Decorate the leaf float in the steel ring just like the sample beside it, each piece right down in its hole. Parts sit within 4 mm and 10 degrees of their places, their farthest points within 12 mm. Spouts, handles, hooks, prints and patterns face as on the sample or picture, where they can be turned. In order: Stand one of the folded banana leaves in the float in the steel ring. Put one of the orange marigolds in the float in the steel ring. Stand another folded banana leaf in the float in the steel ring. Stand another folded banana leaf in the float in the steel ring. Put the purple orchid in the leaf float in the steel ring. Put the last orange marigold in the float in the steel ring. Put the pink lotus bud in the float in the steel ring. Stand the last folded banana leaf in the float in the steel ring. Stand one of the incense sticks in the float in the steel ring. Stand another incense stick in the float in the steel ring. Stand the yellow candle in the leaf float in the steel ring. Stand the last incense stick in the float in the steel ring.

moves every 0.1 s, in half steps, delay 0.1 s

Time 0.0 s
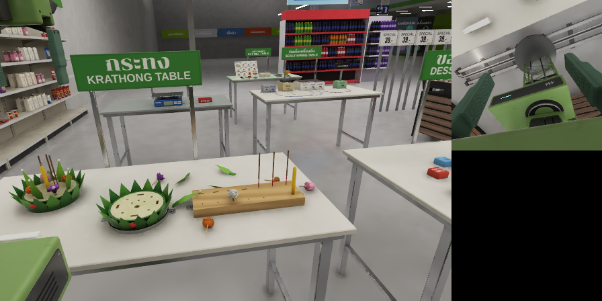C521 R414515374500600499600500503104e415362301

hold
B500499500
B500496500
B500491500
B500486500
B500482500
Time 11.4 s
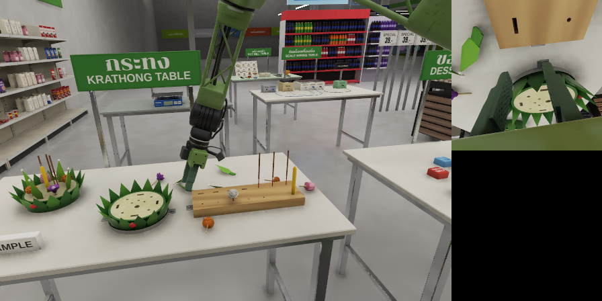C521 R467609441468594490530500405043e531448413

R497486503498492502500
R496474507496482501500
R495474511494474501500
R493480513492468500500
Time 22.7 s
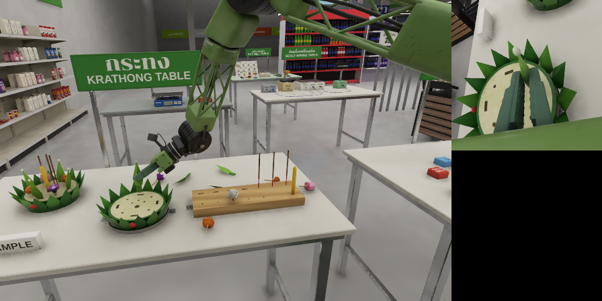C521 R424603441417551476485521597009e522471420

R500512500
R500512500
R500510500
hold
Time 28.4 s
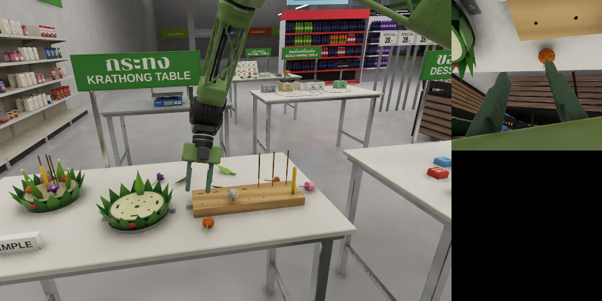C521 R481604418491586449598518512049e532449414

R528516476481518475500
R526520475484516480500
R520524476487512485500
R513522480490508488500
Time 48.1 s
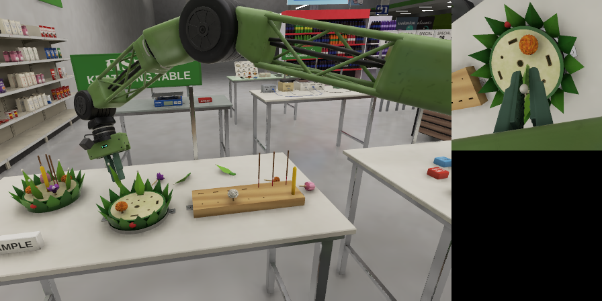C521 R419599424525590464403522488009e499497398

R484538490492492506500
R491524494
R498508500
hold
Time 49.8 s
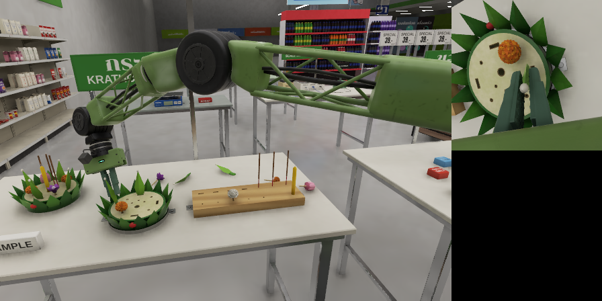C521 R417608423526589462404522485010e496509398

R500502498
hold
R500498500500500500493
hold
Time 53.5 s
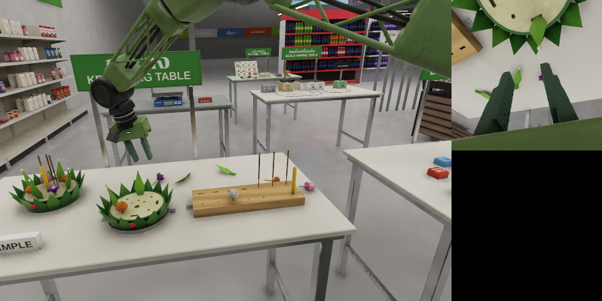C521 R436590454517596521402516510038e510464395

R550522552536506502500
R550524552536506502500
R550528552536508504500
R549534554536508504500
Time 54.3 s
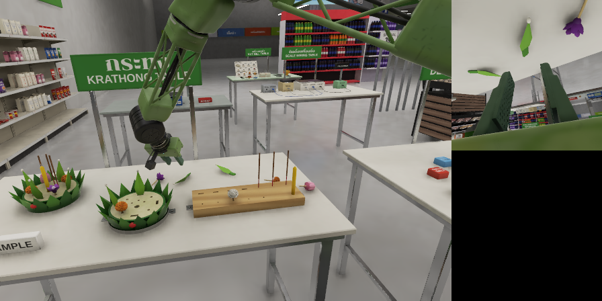C521 R458605476517576563403502525038e510468400

R517546524512502501500
R510526512
R503510505502500500500
hold
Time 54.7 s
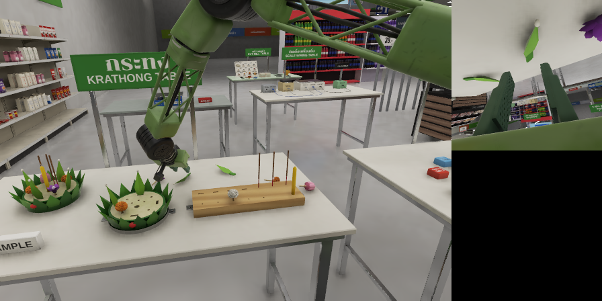C521 R460611479517572567403500525038e509473402

hold
R485528529
R474552552500502500500
R483552541
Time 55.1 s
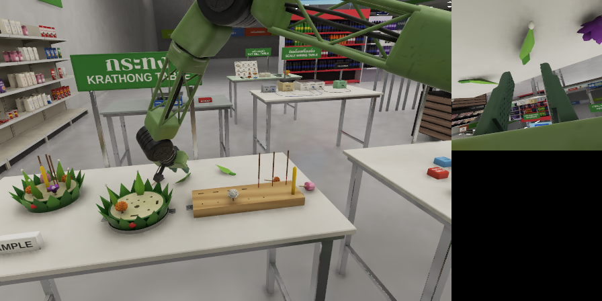C521 R457617485518572567403500526038e508481405

R500524510
R505510497
R506518499
R506512499
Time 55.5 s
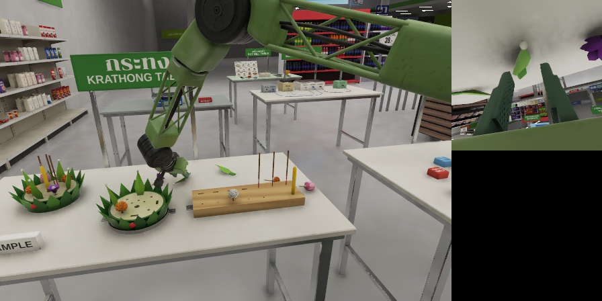C521 R458622487518572567404500526038e507485407

R504504499
hold
hold
hold
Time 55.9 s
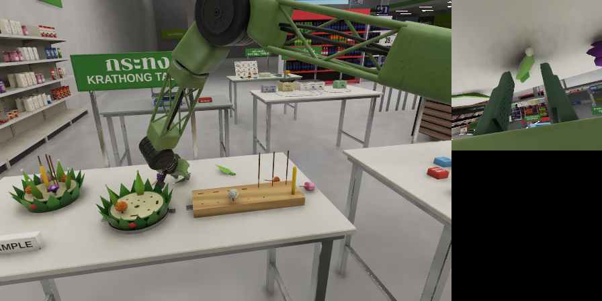C521 R458622486518572567403500526038e507485407

R500502500498512502500
R502504500494526501500
R504506499494532501500
R502504498493530503500
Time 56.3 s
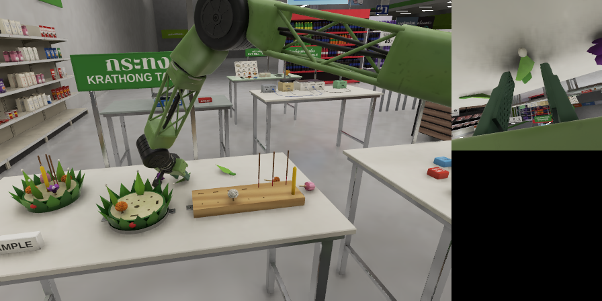C521 R459623486528574561409500541038e507489408

R500504498496518501500
R502506500
hold
hold
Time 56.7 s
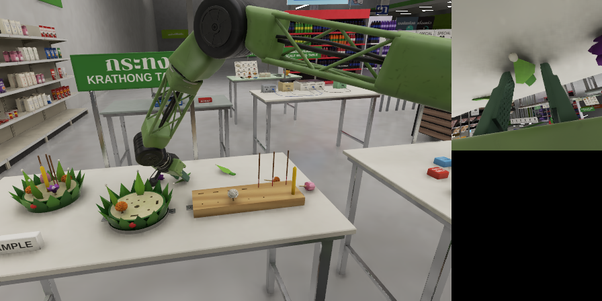C521 R459624486532575557412501548038e506492408

hold
R500504500500500500491
R500506502500500500485
R500506502
R502504502
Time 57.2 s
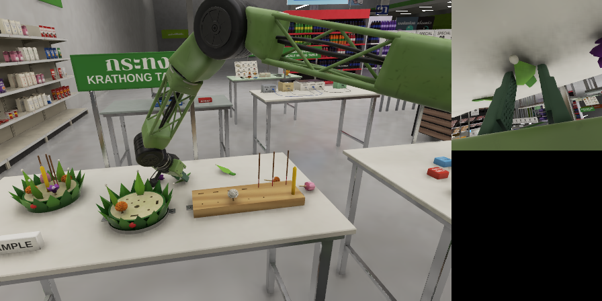C521 R459625486532575557412501548023e506493409

R502504502500500500491
hold
hold
hold
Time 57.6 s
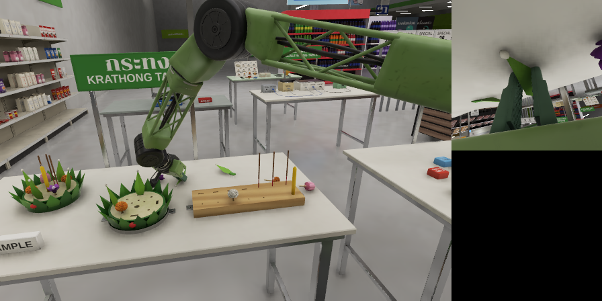C521 R459625487532575557412501548015e506493409

R500498500
R500494500
R500492500500500500495
hold
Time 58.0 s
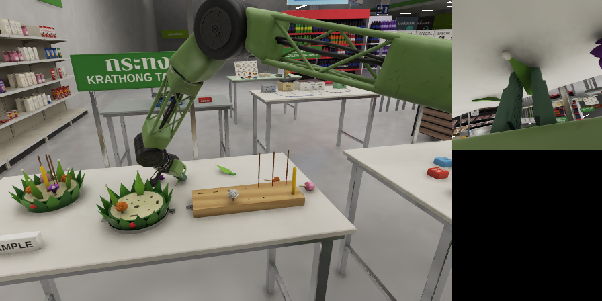C521 R459624487532575557412501548014e506492409

hold
hold
R500496500
R500484500
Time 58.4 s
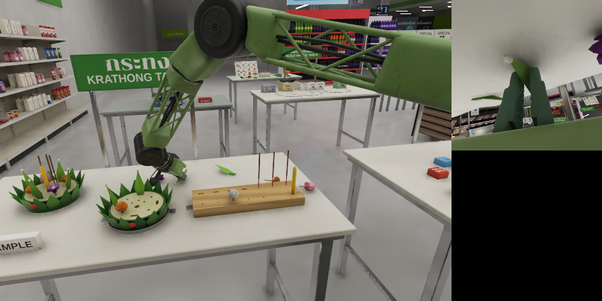C521 R459624487532575557412501548011e506492409

R500470500
R500460500
R500468500
R500484500
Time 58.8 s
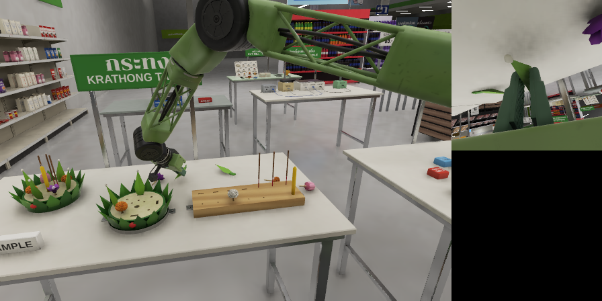C521 R459617487532575557412500548010e508486408

hold
hold
R499478496498504508500
R496458489496508516500
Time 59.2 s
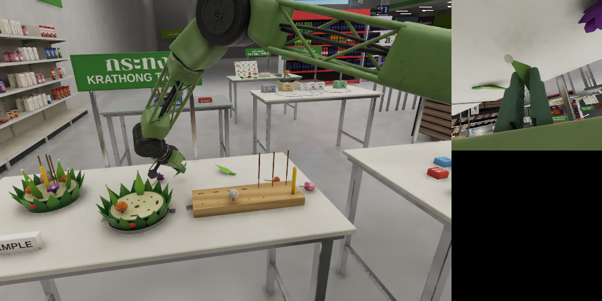C521 R459616486532576557413500548010e508484408

R496452483493512523500
R493464478489516528500
R493470476489518532500
R492474474489518532500
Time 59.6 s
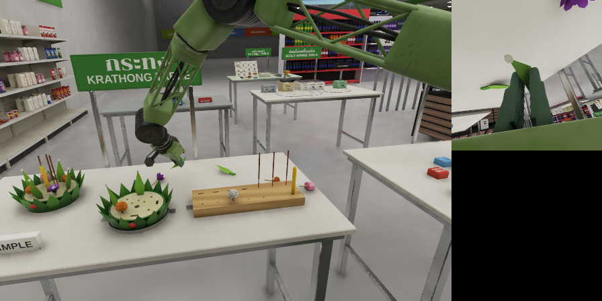C521 R458607482522584550419487557010e514470407

R492478474489520530500
R491482475489520530500
R491482475489522530500
R493484476488522528500
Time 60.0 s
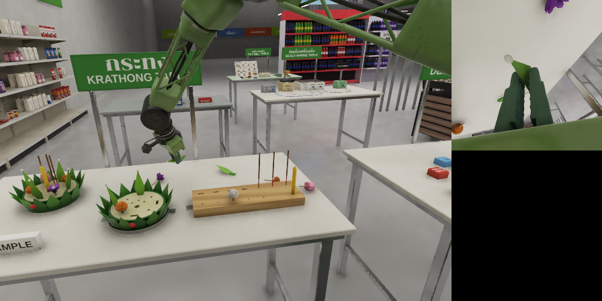C521 R456602477508591541434474570010e518460407

R493486476488522528500
R493486476488522528500
R493486476489524528500
R491488475489524528500
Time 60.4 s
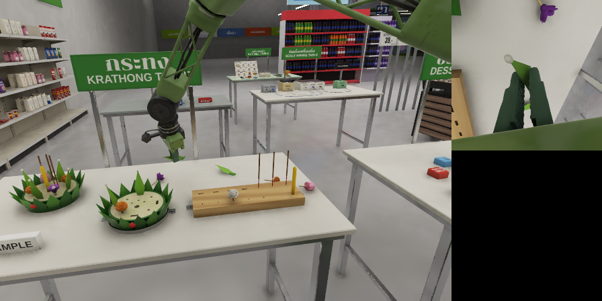C521 R454599472495594533453468583010e523453407

R492488474488524528500
R493486476488524526500
R493488476490524526500
R491492475490526526500
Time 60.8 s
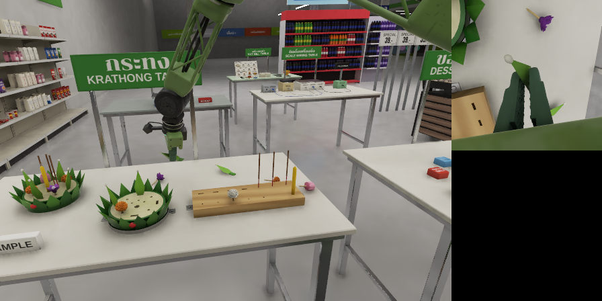C521 R452596466481594528477468592010e526447406

R493490476488526524500
R493490476488526524500
R493492476490528524500
R493492476490528524500
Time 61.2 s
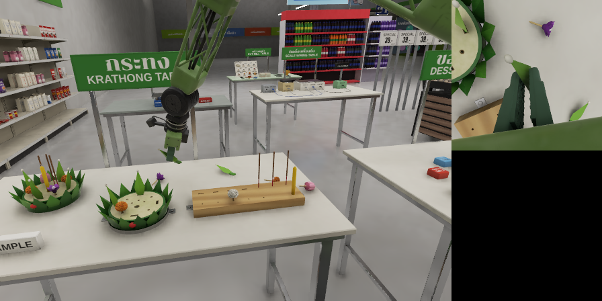C521 R451594461468591526502473596010e528443404

R494492474490526524500
R494492474490528524500
R494494474491528523500
R494494474493528523500
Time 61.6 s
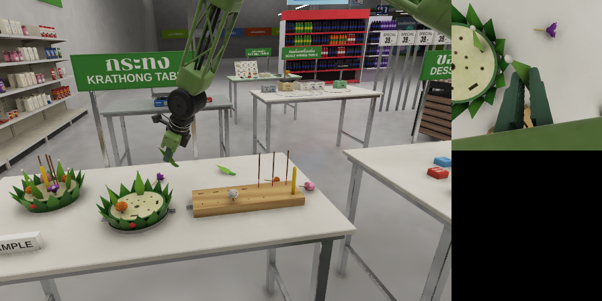C521 R449592456458586528527483595010e529441402

R493494476493528523500
R493494476493530523500
R493496476493530521500
R494498474493528521500
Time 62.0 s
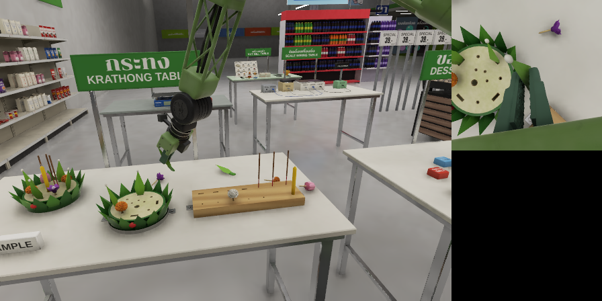C521 R448591450450579535552496585010e527439398

R494498474495530523500
R496498474495530523500
R494500474497530522500
R496502474499530522500
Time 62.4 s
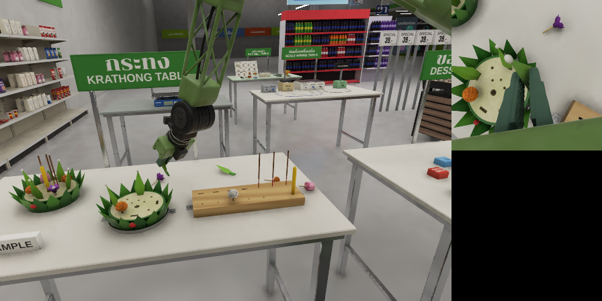C521 R446590444445571544570509571010e523440392

R496504474499530522500
R496506472499530522500
R494508474501530523500
R494512472503530523500
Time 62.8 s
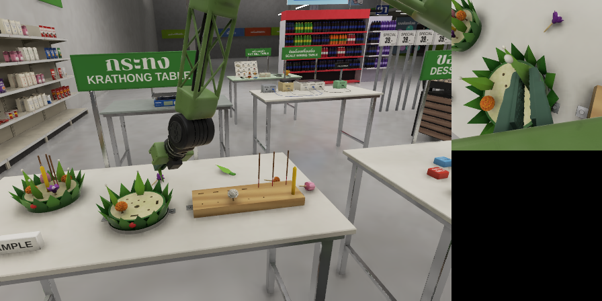C521 R445591439445563555580521556010e516444385

R494520474503528521500
R495528476504526519500
R498536483503520513500
R499538487503512507500
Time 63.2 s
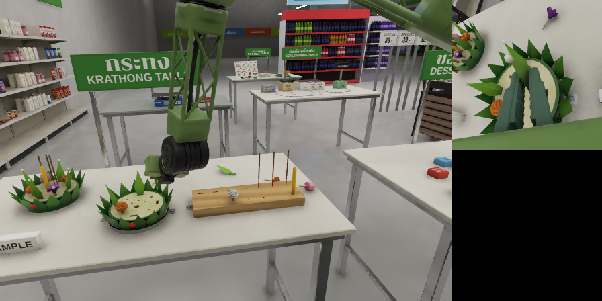C521 R444596433449554567586533539010e508453378

R499524494
hold
hold
hold
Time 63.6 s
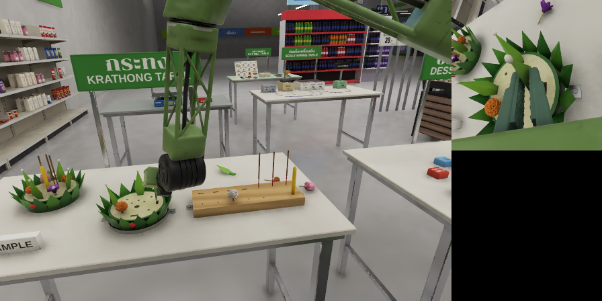C521 R444600432450552569587534537010e506456377

R500510502
R500516502500502498500
R498516502
R500512500
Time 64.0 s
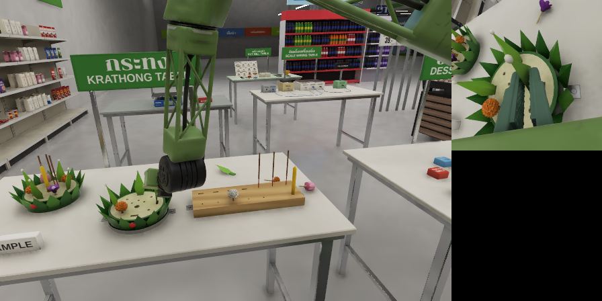C521 R444603433451553570587533536010e504458377

R502512500
R500514500
hold
R500506500
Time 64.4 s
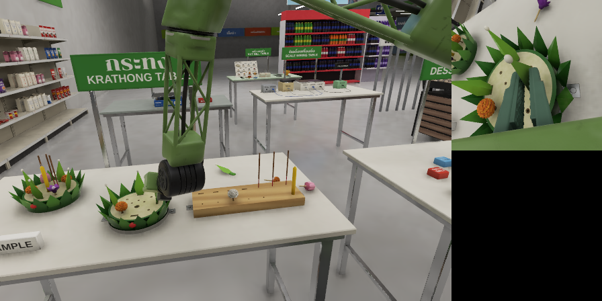C521 R444605432451552570587533536010e504460377

hold
hold
R500504500500500500506
hold
hold
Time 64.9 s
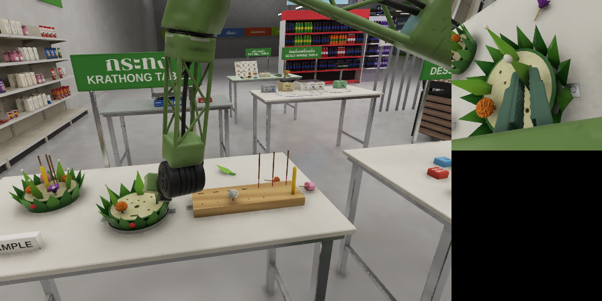C521 R444606432451552570587533536016e503461377

hold
R499500504
R496502507
R494502507500500500493
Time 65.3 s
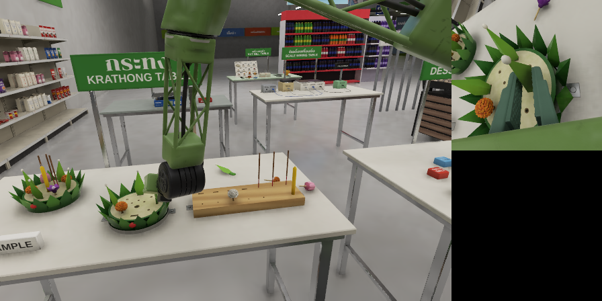C521 R444606433451552570587533536016e503461378

hold
hold
R500500500
hold
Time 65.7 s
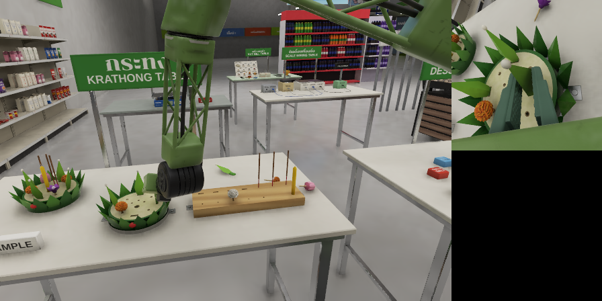C521 R443606434451552570587533536016e503461378

hold
hold
hold
R498506500
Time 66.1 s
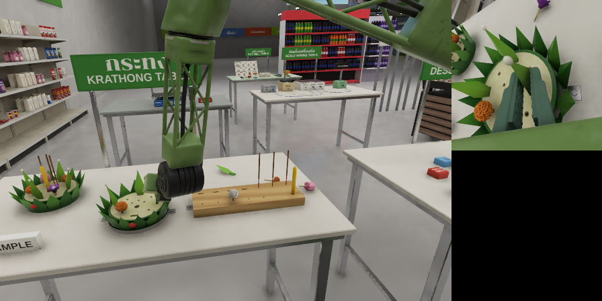C521 R443606434451552570587533536012e503461378

R498518500500500500497
R498528500
R498532500
R498528500
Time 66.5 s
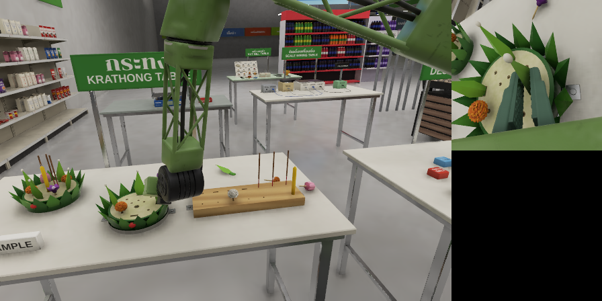C521 R443609434452552570587533536012e502465378

hold
hold
hold
R500504500
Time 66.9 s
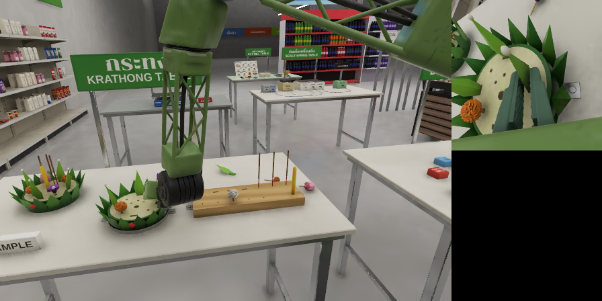C521 R443611434452552570587533536011e501466379

R500504500498498502509
hold
R500502500500500500500
hold
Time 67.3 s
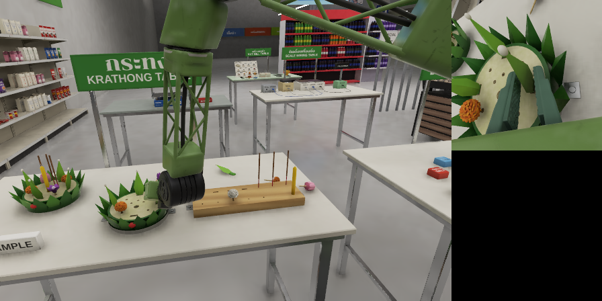C521 R443612434451553570587533536020e501466379

R500494500
R502486500
R500486500
R500494500
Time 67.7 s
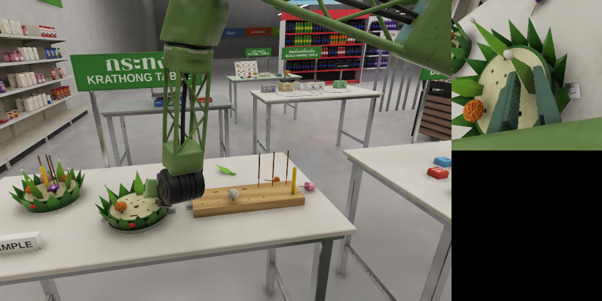C521 R443609434451552570587533536020e502464379

hold
R500500500500500500489
hold
hold
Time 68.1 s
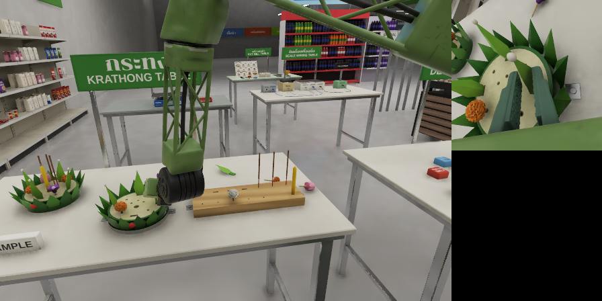C521 R443609434451552570587533536012e502464379

hold
hold
R500500500500500500497
hold
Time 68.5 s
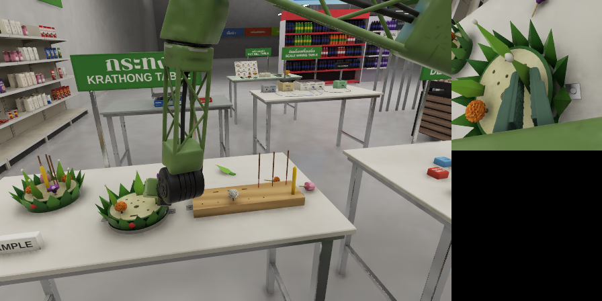C521 R443609434451552570587533536011e502464379

hold
R500508500
R500514500
hold
